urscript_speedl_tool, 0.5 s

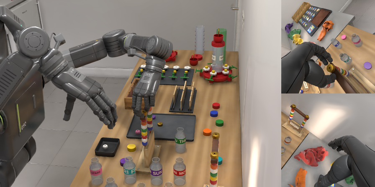R -149 482 824, 0 100 0, 98 0 -20, 96, tips 15 -12 123, 21 106 124, 4 106 125, -13 107 122, -28 104 102. L -25 669 1176, 0 100 1, 49 -1 87, 29, tips 14 -24 125, 24 -69 125, 6 -69 125, -10 -40 64, -22 -39 58. Base. Camera 914, -2 46 89, 100 5 0

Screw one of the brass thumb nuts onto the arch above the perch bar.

speedl(in_tool([0.000, 0.000, 0.000, 0.00, 0.00, 0.00]), a=5) # right
rq_move(0) # right
set_thumb([0.000, 0.000, 0.000]) # right
set_index([0.000, 0.000, 0.000]) # right
set_middle([0.000, 0.000, 0.000]) # right
set_ring([0.000, 0.000, 0.000]) # right
set_little([0.000, 0.000, 0.000]) # right
speedl(in_tool([0.002, -0.001, 0.000, 0.00, 0.00, -1.82]), a=5) # left
rq_move(177) # left
set_thumb([0.000, 0.000, 0.000]) # left
set_index([0.000, 0.000, 0.000]) # left
set_middle([0.000, 0.000, 0.000]) # left
set_ring([0.000, 0.000, 0.003]) # left
set_little([0.002, 0.000, 0.002]) # left
set_base([0.000, 0.000, 0.000])
